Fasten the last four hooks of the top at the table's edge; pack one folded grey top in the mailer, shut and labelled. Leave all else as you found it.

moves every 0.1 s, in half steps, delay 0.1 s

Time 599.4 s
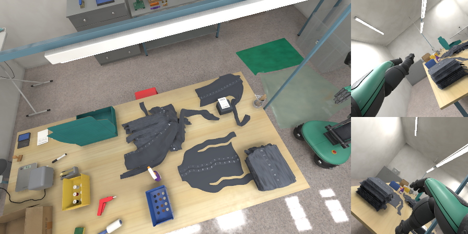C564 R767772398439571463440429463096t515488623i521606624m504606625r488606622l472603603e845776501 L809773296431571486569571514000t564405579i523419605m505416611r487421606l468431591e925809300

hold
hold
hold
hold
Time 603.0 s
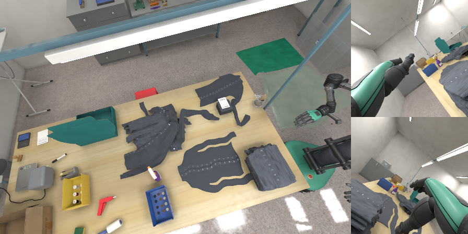C564 R688772356434571474435429473096t515488623i521606624m504606625r488606622l472603603e782776445 L713773249429571498571571502000t564405579i523419605m505416611r487421606l468431591e828809233

B540516490
B536515492
B533514492
B530512493
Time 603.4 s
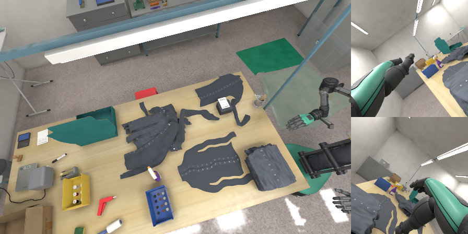C564 R674773350434571475434429475096t515488623i521606624m504606625r488606622l472603603e770776436 L696773242429571500571571500000t564405579i523419605m505416611r487421606l468431591e811809223

B528511493
B524510494
B520509495
B516507496
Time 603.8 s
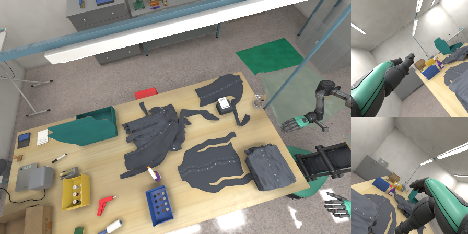C564 R664773347433571477434429476096t515488623i521606624m504606625r488606622l472603603e762776431 L684773238429571501571571499000t564405579i523419605m505416611r487421606l468431591e799809217

B513505497
B509503498
hold
hold
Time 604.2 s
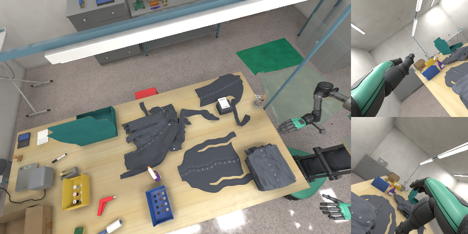C564 R660772345433571477433429477096t515488623i521606624m504606625r488606622l472603603e758776428 L679773236429571502571571498000t564405579i523419605m505416611r487421606l468431591e793809214

hold
hold
hold
hold
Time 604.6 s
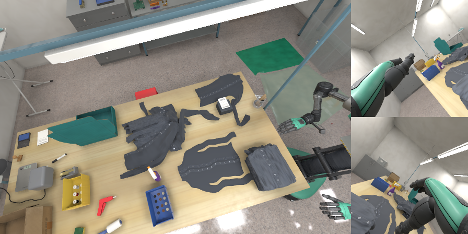C564 R660772345433570477433429477096t515488623i521606624m504606625r488606622l472603603e758776428 L679773236429571502571571498000t564405579i523419605m505416611r487421606l468431591e793809214

hold
hold
hold
hold
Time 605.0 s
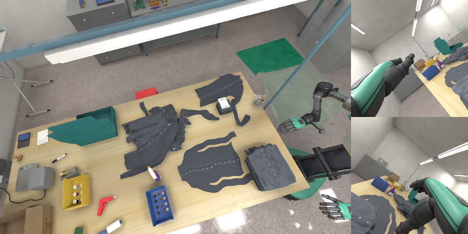C564 R659773345433571477433429477096t515488623i521606624m504606625r488606622l472603603e758776428 L678773236429571502571571498000t564405579i523419605m505416611r487421606l468431591e793809214

hold
hold
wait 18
R508508492500498500500t500508501i500494501m500498500r500498500l500498501 L483512514500498498500
R518518479499496502500t500513501i500488501m500492500r500493500l500494503 L462524532501498494500
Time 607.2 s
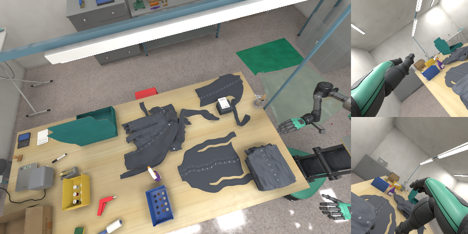C564 R660772345433570477433429477096t515488623i521606624m504606625r488606622l472603603e758776428 L678773236429571502571571498000t564405579i523419605m505416611r487421606l468431591e793809214

R527530469499494502500t500517501i500484501m500488500r500489500l500490505 L442538549502496489500
R532538461499494502500t500514500i500487500m500488500r500489500l500489504 L430544558502496489500
R537542456499492502500t500507500i500494500m500488500r500489500l500490502 L425548564502496489500
R538544454499492502500t500506500i500494500m500488500r500489500l500496501 L425548566501496487500
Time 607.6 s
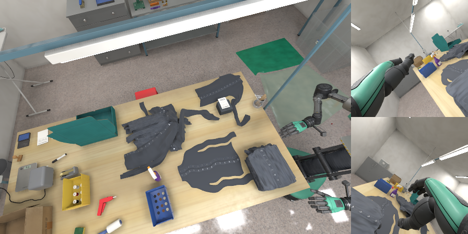C564 R664778339433569474435428475072t515505624i521589625m504595625r488596622l473592608e760781426 L669780245434575500575566500000t564405579i523419605m505416611r487421606l468431591e783811221

R540542453499490502500t500507500m500499500r500491500l500498500 L427548565499494488500
R541544455499492502500t501519499i500490500m500499500l500499500 L425550566499494488500
R541546459497492505500t500502500i500499500m500499500 L425550564502496489500
R544548460496494507500t500495500i500501500m500495500 L425550566502496489500e438476534
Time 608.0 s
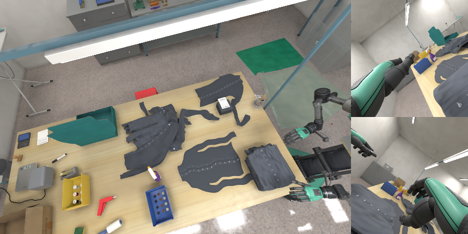C564 R672787330433568470438427472055t515515624i521582625m504588625r488584622l473586609e764790422 L654790257440580498580560503000t564405579i523419605m505416611r487421606l468431591e769811233

R548550468495496512500i500503500 L425548566502496489500e433460510
R549550472493496514500 L425548564501494487500e428448499
R551552479490498519500 L427550563501494487500e425442506
R548550484490500519500e626556432 L428548561502496489500e428440518
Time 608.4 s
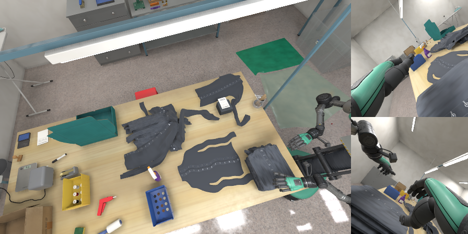C564 R680795324430563466443422472057t515512624i521583625m504583625r488584622l473585609e776801416 L641799269446584497584554505000t564405579i523419605m505416611r487421606l468431591e756804237

R541544490492500516500e620544425 L440540550502496491500e445452528
R531532490495500514500 L454530538502496493500
R525524492495500512500 L462526532502498493500
R521524495496502509500 L464524529501498496500
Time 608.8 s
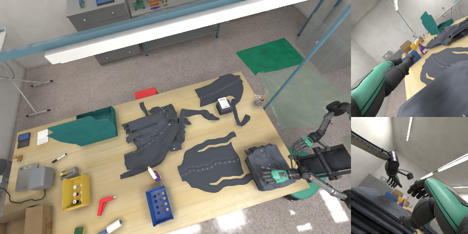C564 R689804320424552462453415477057t515511624i521583625m504583625r488584622l473585609e799810401 L628808280453588495588547508000t564405579i523419605m505416611r487421606l468431591e744795243

R521528495496500509500e625502305 L462524532501498496500
R521530495498500509500e600484309 L461526534501498494500
R518516498496500507500e556478373 L469520526e474464537
R508508498e519490452 Le487480514
